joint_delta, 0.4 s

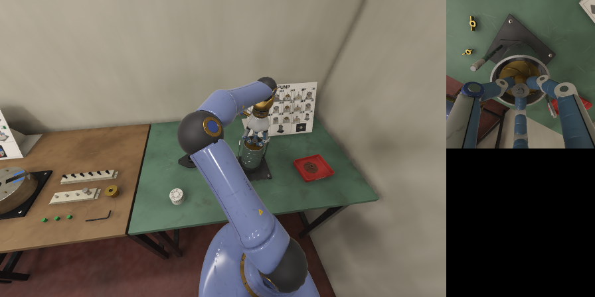R joints -42 49 -81 98 50 78 35, 512 -76 1072, 0 0 -100, 11 -99 0, 21, tips 0 -19 145, 16 9 146, -15 9 145. Torso joints 594. Base. Head -9 49. Camera 18 139 1616, 65 -10 -75, -15 -99 0

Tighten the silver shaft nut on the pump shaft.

R494584419497582572958485t500517491i479487486m519488487 T502 B500500500
